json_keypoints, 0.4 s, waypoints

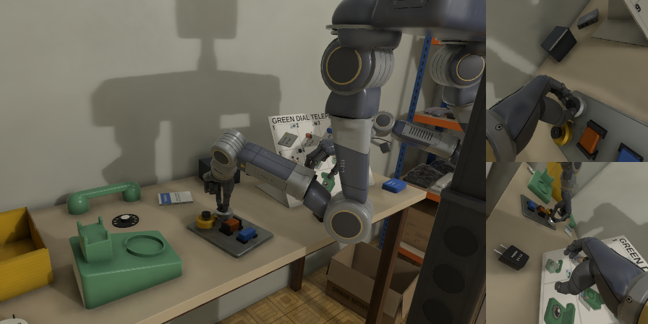R 330 -41 113, 30 20 -93, 36 88 30, 63, tips 14 7 125, 24 85 125, 6 86 126, -9 40 66, -21 39 59. L 401 278 51, 1 0 -100, -93 37 -1, 14, tips 18 -32 124, 26 -62 126, 6 -60 125, -10 -43 56, -22 -42 51. Base. Camera -301 748 489, 75 -57 -34, -59 -81 5
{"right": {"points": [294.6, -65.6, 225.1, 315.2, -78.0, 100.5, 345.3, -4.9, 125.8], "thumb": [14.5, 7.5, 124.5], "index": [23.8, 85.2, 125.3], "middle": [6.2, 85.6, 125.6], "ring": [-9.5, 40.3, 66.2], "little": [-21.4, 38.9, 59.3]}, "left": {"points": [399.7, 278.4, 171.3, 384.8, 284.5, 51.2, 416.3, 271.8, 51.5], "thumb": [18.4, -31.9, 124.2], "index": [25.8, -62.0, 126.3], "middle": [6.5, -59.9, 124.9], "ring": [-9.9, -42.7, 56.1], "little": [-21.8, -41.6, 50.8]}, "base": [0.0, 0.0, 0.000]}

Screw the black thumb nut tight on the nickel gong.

{"right": {"points": [294.9, -65.3, 224.9, 315.4, -78.0, 100.2, 345.6, -4.5, 125.6], "thumb": [14.5, 7.4, 124.5], "index": [23.8, 86.2, 125.3], "middle": [6.1, 85.8, 125.6], "ring": [-9.5, 40.3, 66.3], "little": [-20.7, 39.5, 59.6]}, "left": {"points": [399.8, 279.2, 170.8, 391.2, 282.7, 50.8, 409.9, 275.2, 50.9], "thumb": [8.9, -58.4, 112.7], "index": [21.5, -45.2, 120.1], "middle": [6.6, -52.6, 121.6], "ring": [-10.1, -43.0, 55.9], "little": [-21.4, -41.6, 50.7]}, "base": [0.0, 0.1, 0.000]}
